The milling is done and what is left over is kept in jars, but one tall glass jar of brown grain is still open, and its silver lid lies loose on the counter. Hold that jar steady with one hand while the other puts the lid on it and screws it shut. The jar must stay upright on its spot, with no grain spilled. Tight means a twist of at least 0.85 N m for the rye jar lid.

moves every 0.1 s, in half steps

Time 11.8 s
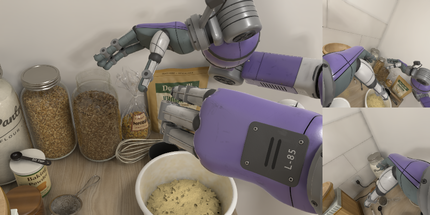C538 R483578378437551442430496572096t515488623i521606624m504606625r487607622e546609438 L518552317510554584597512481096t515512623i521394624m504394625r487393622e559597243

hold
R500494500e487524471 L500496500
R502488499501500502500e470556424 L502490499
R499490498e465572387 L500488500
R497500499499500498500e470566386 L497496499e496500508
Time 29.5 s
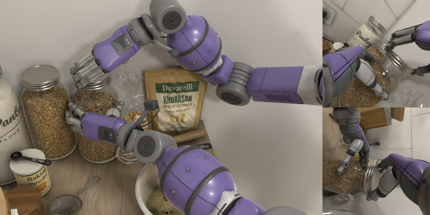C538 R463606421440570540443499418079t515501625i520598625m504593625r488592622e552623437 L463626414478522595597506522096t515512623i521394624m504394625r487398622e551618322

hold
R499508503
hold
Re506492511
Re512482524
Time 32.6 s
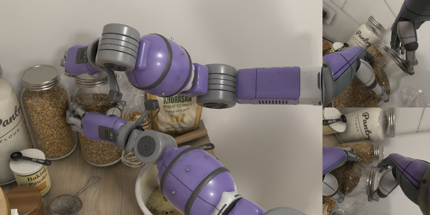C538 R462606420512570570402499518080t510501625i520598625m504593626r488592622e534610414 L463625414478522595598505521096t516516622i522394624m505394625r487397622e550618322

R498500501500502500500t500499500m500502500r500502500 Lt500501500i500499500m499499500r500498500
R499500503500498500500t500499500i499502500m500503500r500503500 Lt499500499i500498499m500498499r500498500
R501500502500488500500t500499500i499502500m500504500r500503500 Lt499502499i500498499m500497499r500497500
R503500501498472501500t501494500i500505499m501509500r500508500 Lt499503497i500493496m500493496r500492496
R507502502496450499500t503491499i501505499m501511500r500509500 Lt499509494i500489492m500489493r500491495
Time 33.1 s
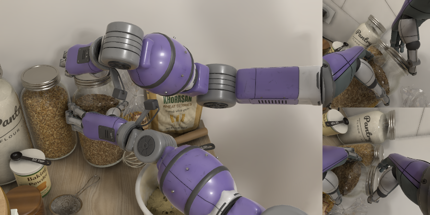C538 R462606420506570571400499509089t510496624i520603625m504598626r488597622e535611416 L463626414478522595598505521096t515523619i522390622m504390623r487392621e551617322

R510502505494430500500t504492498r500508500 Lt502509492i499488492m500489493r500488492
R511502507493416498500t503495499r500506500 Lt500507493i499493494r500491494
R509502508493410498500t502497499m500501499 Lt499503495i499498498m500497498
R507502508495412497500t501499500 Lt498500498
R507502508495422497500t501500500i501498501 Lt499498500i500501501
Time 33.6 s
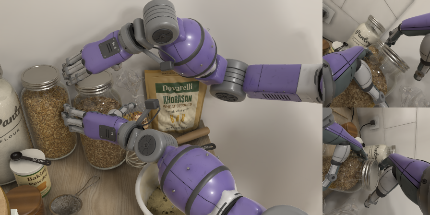C538 R462606420460573555419499442096t514488623i519608623m504607625r487607622e548618434 L464626415478522595598505521096t514536606i521379614m504379616r487379613e551618322

R505504509494440495500
R502504506497462497500i503496502
R499506504499482498500i503495502 Lt499496502
Ri504494502
hold
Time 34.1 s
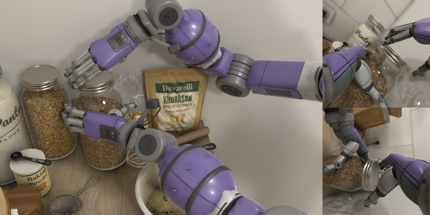C538 R463606421446575539440498420096t515488623i519609623m504607625r487607622e552618439 L464625415478522595598505521096t514537605i521380615m504379616r487379613e551618322

Ri504493503
hold
Ri504493503 Lt498496503
Ri504492503
R499510498 L493506492
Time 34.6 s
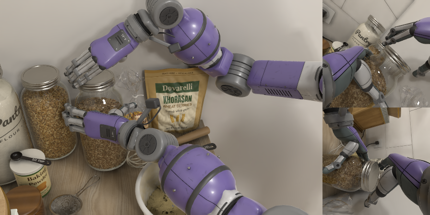C538 R463605421446575539440497420096t515488623i520607624m504607625r487607622e552618439 L464625415478522595598505521096t514537605i521380615m504379616r487379613e551618322

R501512491i504493502 L496506482t498496502
R503512484503498495500 L498506473e493514464
R503512482i504493502 L499506471e489510459
R503510484 L499504471e490506461
R503510484 L502502472e492506461
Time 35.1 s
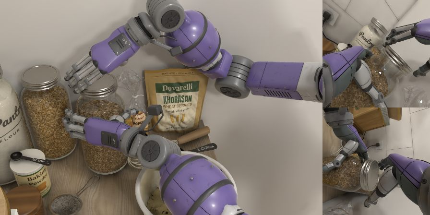C538 R464606416446575538440498420096t515488623i522606624m504607625r487607622e551619438 L465626409478522595598505521096t512537605i521380615m504379616r487379613e549621314

R503510484 L500502479e495504472
R503510484 Lt501497502e496500487
R503510491i502494502 L497500497t502498502
R503508497i501493502
Ri501492502 Lt503498502
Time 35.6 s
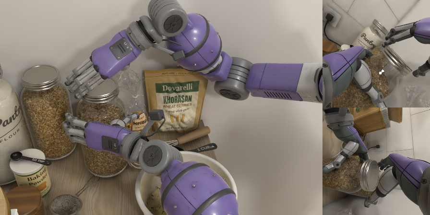C538 R465606413446575538440498420096t515488623i522605624m504607625r487607622e551619437 L466626407478522595598505521096t511536605i521380615m504379616r487379613e548622310

R499508503i501491502
Ri501491502 Lt504498502
Ri501491502
Ri501490503
Ri501490503
Ri502489503
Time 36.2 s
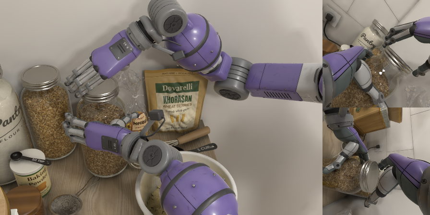C538 R465606412446575538440498420096t515488623i520601625m504607625r487607622e551619437 L466626407478522595598506521096t513537606i521380615m504379616r487379613e548622310

Ri502490502
Lt502497501
hold
hold
hold
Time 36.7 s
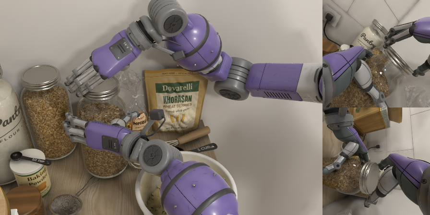C538 R465606412446575538440498420096t515488623i520598626m504607625r487607622e551619437 L466626407478522595598505521096t514537605i521380615m504379616r487379613e548622310

Ri503493502 Lt501497502
hold
hold
Ri501495501 Lt499497502
Ri500497500
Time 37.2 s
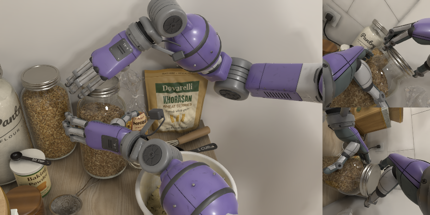C538 R465607413447575538440499420096t515488623i523595627m504607625r487607622e551619437 L466626407478522595598505521096t515537605i521380615m504379616r487379613e548621310

Ri499498500
Ri499500500 Lt498498501
hold
Ri499499500 Lt498498501
Lt498498501
Ri499498500
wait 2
Ri500497501 Lt498499500
hold
Ri500496501
Ri500497501
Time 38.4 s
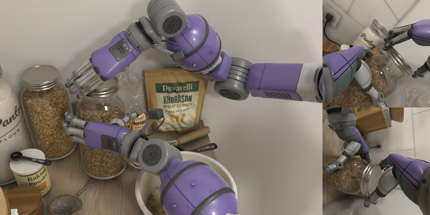C538 R465607413447575539440499420096t515488623i521597626m504607625r487607622e551619437 L466626407478522595598505521096t512536605i521380615m504379616r487379613e548621310

hold
Lt501500500
Ri500497500
Ri500498500
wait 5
Ri499497501
hold
hold
hold
hold
Ri500498500
hold
Ri501499500
Ri501498500
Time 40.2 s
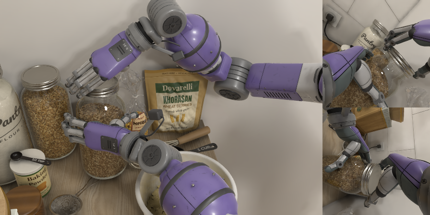C538 R465607413447575539440500420096t515488623i521598626m504607625r487607622e551619437 L465626406478522595598505521096t513537605i521380615m504379616r487379613e548621310

Ri500497501
Ri500496501
Ri500497501
Lt499499500
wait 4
Ri499497501 Lt500499500
hold
Lt501500500
Ri500497500
hold
Ri500499500
hold
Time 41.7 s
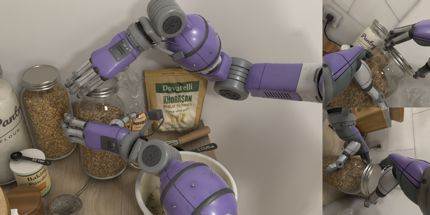C538 R465607413447575539440500420096t515488623i520598626m504607625r487607622e551619437 L465626406478522595598505521096t513537605i521380615m504379616r487379613e548621310

Ri500498501
hold
hold
hold
Ri501498500
Ri501499500
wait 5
Ri499498500
hold
hold
hold
Ri500498501 Lt500499501
Ri500497501
Ri500495501
Ri500496501
hold
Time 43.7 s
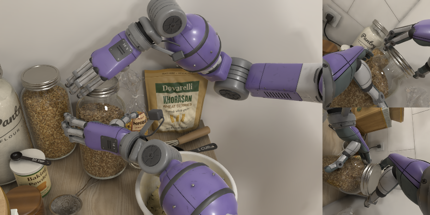C538 R465607413447575539440499420096t515488623i521597626m504607625r487607622e551619437 L465626407478522595598505521096t513537605i521380615m504379616r487379613e548621310

hold
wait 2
R506500500491504499500i500498500
R512498498483508499500
R516498499479508498500
R514498498480508498500i500497501
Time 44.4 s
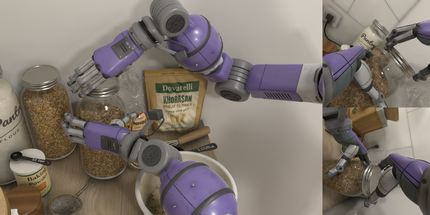C538 R467607412449579534437493423096t515488623i521598626m504607625r487607622e552621437 L465626407478522595598505521096t513537605i521380615m504379616r487379613e548621310

R510498499487506498500
R504500499494502500500
hold
hold
R501500502t500507501m500497500r500498500
Rt500510501i500501500m500495500r500495500
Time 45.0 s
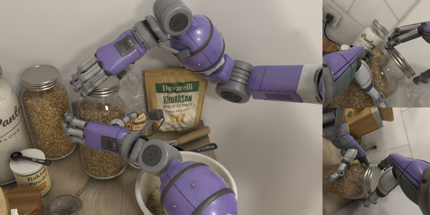C538 R468607412450581530435488425096t515490623i521598626m504606625r487606622e552622437 L465626407478522595598505521096t513537605i521380615m504379616r487379613e548621310

Rt500509501i500502499m500494500
Rt500507500i500502499m500494500r500496500
Rt500506500m500494500r500496500
Rt500506500m500499500r500496500
Rt500515501i500490502m500495501r500494500
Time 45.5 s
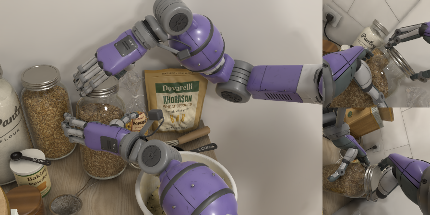C538 R468607412450581530435488425085t516501624i521602625m504601625r488598622e552622438 L465626406478522595598505521096t513537605i521380615m504379616r487379613e548621310

Rt501532498i500479503m500489501
Rt503547492i499470502m500483500
Rm500483500
Rt503546491i499469501m500481499r500498500
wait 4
R500498500
R500494500
R500492500503500501500
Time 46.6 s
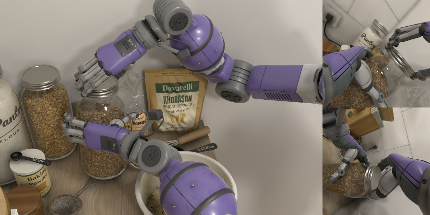C538 R468607412451582530435489425081t516503625i522600625m504600625r488593622e552621438 L465626407478522595598505521096t513537605i521380615m504379616r487379613e548621310

R500490500504500501500
R500488500507500502500
R501486502509500501500
R503486501509500501500
R501488504509502501500t497547491
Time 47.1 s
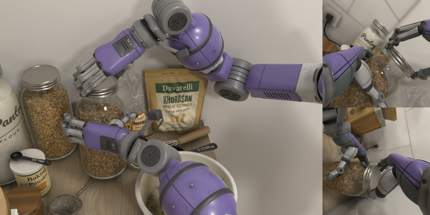C538 R467606412450579535436493424080t521503625i523600625m503598625r488593622e551620437 L465626407478522595598505521096t513537605i521380615m504379616r487379613e548621310

R502490506511502501500
R501490510511500501500t494546491i497469501m502485500
R500490513510500499500i496466501m503489500
R497492516 Lt501495506
R497492516506500498500t492544490m504488500 Lt502491508
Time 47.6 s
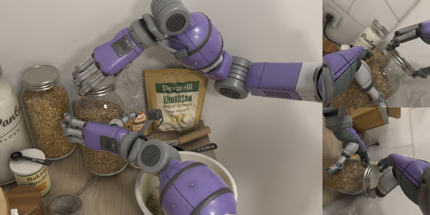C538 R466606415450576540435498424078t521505625i524601625m503595625r488593622e551619438 L465626407478522595598505521096t513535607i521380615m504379616r487379613e548621310

R497490516 Lt502492507
R495490516
R495490516
R496490514
R499484511
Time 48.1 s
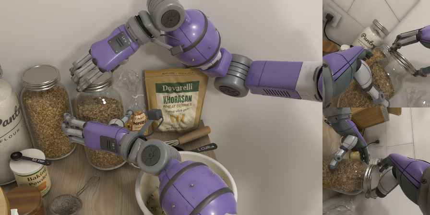C538 R464606419450576541436499423078t519505625i525601625m504595625r488593622e551618439 L465626407478522595598505521096t515527614i521380615m504379616r487379613e548621310

R499484511t493544490m504488500
R499484509t500545490i496469502m500488500
R500488506501500502500
R503488501
R504488499
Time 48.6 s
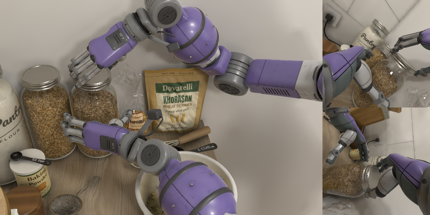C538 R463605422450576542435499424078t521505625i525601625m504595626r488593622e551617439 L465626407478523595598505521096t515527614i521380615m504379616r487379613e548621310

R505486496
hold
hold
hold
hold
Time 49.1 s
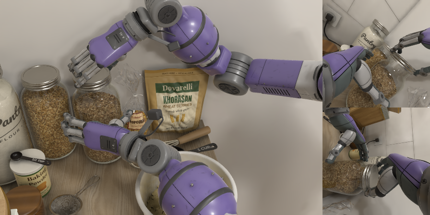C538 R463605422450576542436499424071t523508625i525603624m504584625r488593622e551616439 L465626407478522595598505521096t515527614i521380615m504379616r487379613e548621310

hold
R505488496
R507488496
hold
hold
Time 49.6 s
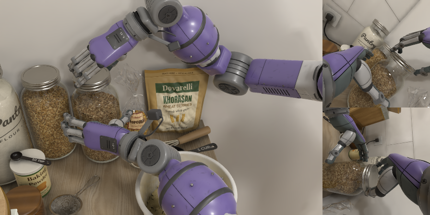C538 R463605421450576542436499424070t523509625i525604624m504584625r488593622e551616439 L465626407478522595598505521096t515527614i521380615m504379616r487379613e548621310

hold
R504492499497500499500
R504494499496500499500
R504498499
R505500496497500499500
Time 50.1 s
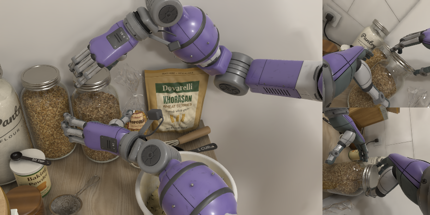C538 R463605421450577540435498424070t521509625i525604624m504584625r488593622e551617439 L465626407478522595598505521096t515527614i521380615m504379616r487379613e548621310

R503502497
R501502497
hold
Rt502541490i496466502
hold
R501500497500500500500
hold
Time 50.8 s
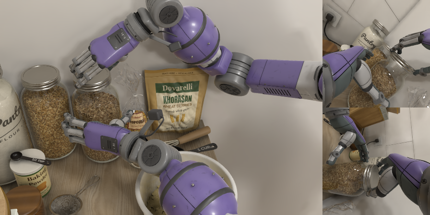C538 R464605421450577540435498424070t519509625i524604624m504584625r488593622e551617439 L465626407478522595598505521096t515527614i521380615m504379616r487379613e548621310

R500500500
R497508503t502531495i497474503
Rt501511500i499491502
Rt500499500i500501500m500501500r500501500
Rt500499500i500501500m500502500r500502500
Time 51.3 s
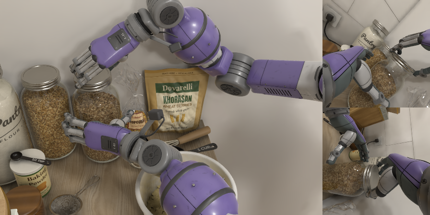C538 R464606421450577540435497424073t519506625i524606624m503583625r488593622e552617439 L465626407478522595598505521096t515527614i521380615m504379616r487379613e548621310

Rt500499500i500502500m500503500r500503500
R498506501i500502500m500504501r500503500
Rt499497499i500503499m500507500r500506500
Rt497489499i498500500m501514501r500508500
Rt495485498i498499500m501520499r500508500
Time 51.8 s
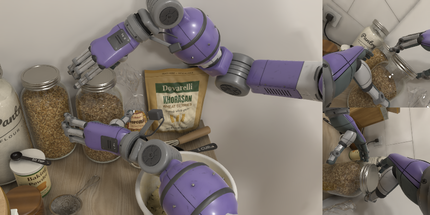C538 R463606421450577540435497424091t518496624i523608624m504595626r488602622e552617440 L465626407478522595598505521096t515527614i521380615m504379616r487379613e548621310

Rt496484496m501520499r500506500
Rt498493499i499499501m500509500
Rt500499500m500501500
Rt500503502m500497501
hold
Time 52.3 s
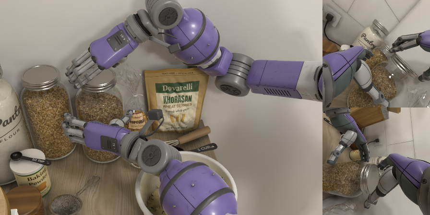C538 R463606421450577540435498424096t515486623i521605625m504607625r487607622e552617439 L465626407478522595598505521096t515527614i521380615m504379616r487379613e548621310

hold
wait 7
R498502501
hold
hold
hold
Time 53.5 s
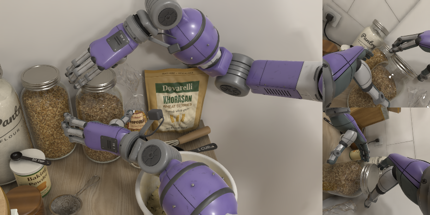C538 R463607421450577540435498424096t515488623i521605625m504606626r487607622e552618439 L465626407478522595598505521096t515527614i521380615m504379616r487379613e548621310

R508502493503504501500 L501500510t500498501m500501500r500501501
R515504487505508503500 L501500523t500495502i500502501m500502500
R514504491505506503500 L501500531t500499500i500501500m500501500e501484529
L501498531t500497502i500502501m500501501e499478530
R500500500 L501500529t500502500i500500501e501480529
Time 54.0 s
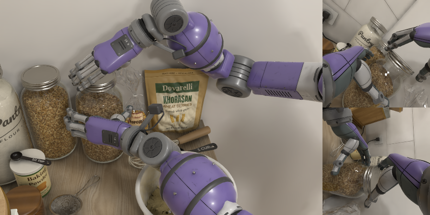C538 R466607420451575544433499426096t515488623i521605625m504606626r488607622e553619440 L465626412478522595598505521096t515524615i521382615m504380616r487380614e549619316

L502500527t500498501i500499500m500499500e505484530
L501502516t500502499m500500501
hold
hold
Li500501501
Rt500506502i500497501m500497500r500498500
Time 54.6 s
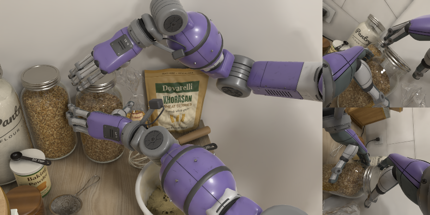C538 R465607420451575544433499426096t515488623i521605625m504606626r487607622e553619440 L465626415478522595598505521096t515525615i521381616m504380618r487380614e549616320

Rt500509502i500495501m500495500r500495500
R502502499t500507501i500499500
Rt500504500i500501500m500496500r500496500
R501502504501500497500t500503500m500496500r500496500
Rt500504500m500496500r500496500
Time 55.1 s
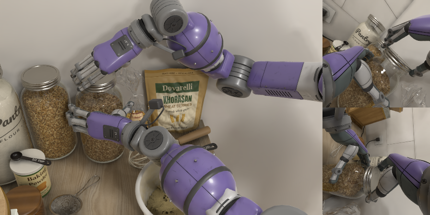C538 R465607420451575544433499426089t515497625i521603625m504600625r488600622e553619440 L465626415478522595598505521096t515526615i521382617m504380618r487380614e549616320

Rm500501500r500496500
Rt500499500m499500500r500498500
Rt500516501i500491502m500495500
Rt501534499i500481504m500489500
Rt502547494i499473504m500485500
L501500502
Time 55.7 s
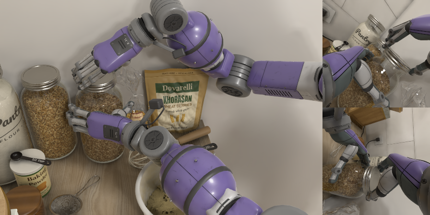C538 R466607420451575543433499426081t516501625i520600626m503595625r488597622e553618440 L465626415478522595598505521096t515526615i521382617m504380618r487380614e549616320

Rt502547493i500475503r500499500 L501500502
R498508501i500474503m502493500
R498510501
R498514501
R497520503
R497524503
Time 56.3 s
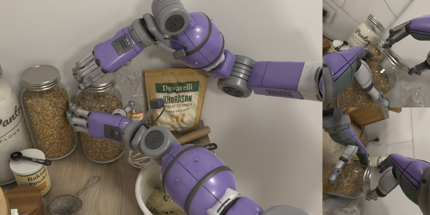C538 R466607420450575543433497426080t515502625i520601626m502593625r488596622e553619440 L466626415478522595598505521096t515526615i521382617m504380618r487380614e549616320

R495528504t501546492
R495528504503500495500
Rt503545493m502491500
hold
hold
Lt500498501i500504502m500504502r500503502
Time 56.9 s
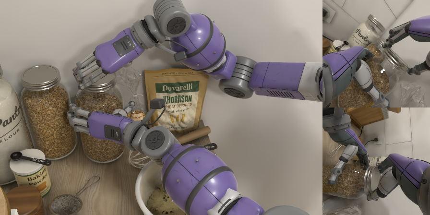C538 R466607419449574543433496426080t513502625i519601626m501593625r488596622e554620440 L466626415478522595598505521096t515526615i521382617m504380618r487380614e549617320

Lt500495503i500506504m500506504r500506504
hold
Li500505503m500505503r500505503
Lt500498501i500506503m500506503r500505503
Lt500498501i500505503m500506503r500505503
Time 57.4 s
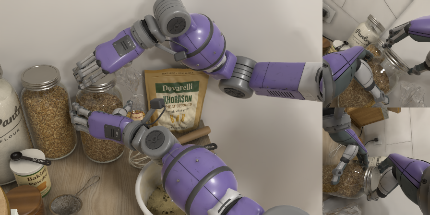C538 R466607419449574543433496426080t513502625i519601626m501593625r488596622e554620440 L466626415478522595598505521096t515520618i521389621m504388623r487388619e549616320

Lt500498502i501500500m500501500r500505503
Lt500497502i500499499m500499499r500505502
Lt500495503r500506501
Lt500494503r500501500
Lt500494502
